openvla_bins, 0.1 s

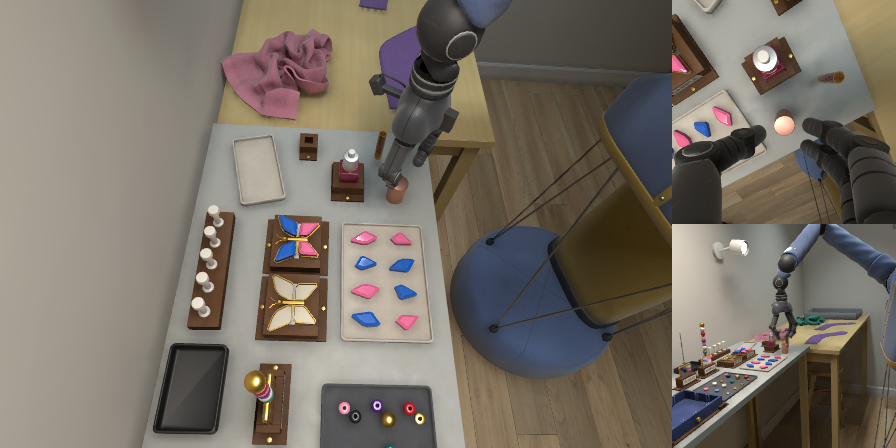R 117 -101 683, -6 48 88, 56 -71 42, 44, tips 0 -34 177, 15 32 178, -15 32 178. Camera 637, 6 -49 -87

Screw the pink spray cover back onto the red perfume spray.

128 128 128 128 128 128 73 128 128 128 128 128 128 128 128 128
